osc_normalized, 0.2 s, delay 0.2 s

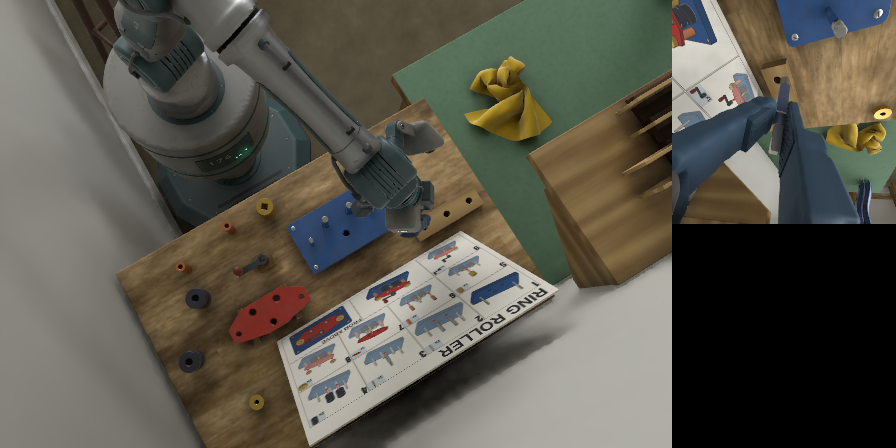R 549 253 115, 20 31 -93, -84 54 0, 10. Camera 633 26 1033, -15 9 -98, 52 85 0

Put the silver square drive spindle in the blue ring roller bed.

[-0.069, -0.222, 0.040, 0.000, 0.004, -0.464, 1.00]
